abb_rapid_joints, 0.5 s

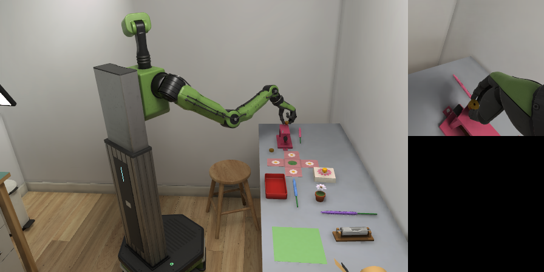R joints 45 21 66 -79 25, 678 -397 108, 0 0 -100, 81 -59 0, 19, tips 15 30 124, 24 64 126, 6 63 125, -10 40 61. Torso joints 681. Base. Camera -821 -1331 872, 61 66 -43, 71 -70 -6
MoveAbsJ [45.4,21.5,65.6,-78.6,25.4], vmax, fine, tool0;
g_MoveTo 19.0;
Set_thumb [15.0,29.7,123.9];
Set_index [23.7,64.3,125.7];
Set_middle [6.4,63.0,125.0];
Set_ring [-9.9,40.4,60.5];
Set_torso [680.9];
Set_base [0.0,0.0,0.0];

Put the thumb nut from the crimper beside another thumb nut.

MoveAbsJ [45.5,21.5,66.1,-79.3,25.3], vmax, fine, tool0;
g_MoveTo 4.0;
Set_thumb [15.9,41.6,121.0];
Set_index [22.8,57.1,123.5];
Set_middle [6.4,57.1,122.9];
Set_ring [-9.9,41.4,56.9];
